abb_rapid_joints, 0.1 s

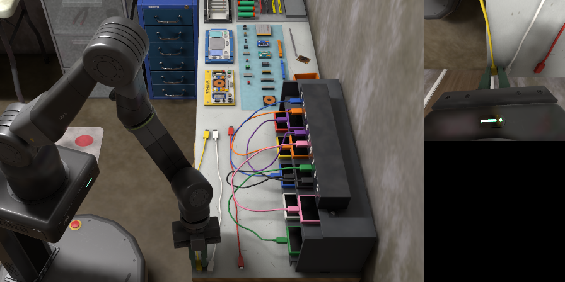R joints -5 50 105 -44 24 109, 542 -70 18, 14 -27 -95, 90 45 0, 15. Torso joints 485. Camera 757 -610 1158, -21 62 -76, 95 32 0
MoveAbsJ [-4.8,50.3,104.6,-43.9,24.2,108.6], vmax, fine, tool0;
g_MoveTo 15.3;
Set_torso [485.1];

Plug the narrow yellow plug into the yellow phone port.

MoveAbsJ [-4.8,50.5,104.4,-43.2,24.4,107.8], vmax, fine, tool0;
g_MoveTo 0.0;
